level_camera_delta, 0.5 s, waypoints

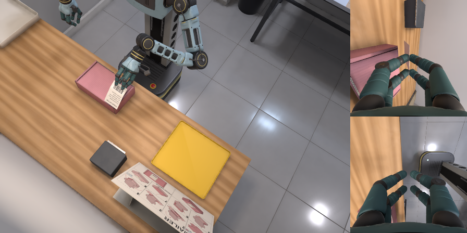R -416 1072 958, 0 100 0, 56 0 83, 5, tips 19 -11 132, 19 11 131, -19 11 131, -19 -11 131. L -142 1039 577, -47 54 -70, -31 -84 -45, 0, tips 18 7 131, 19 -5 131, -19 -5 131, -19 8 131. Base. Camera 1215, 9 92 38, 99 -10 0

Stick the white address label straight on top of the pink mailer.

R500500500500500500501i500500500m500500500r500500500 L503499578502501499500t500497499i500505498m500506497r500495498 B500500500
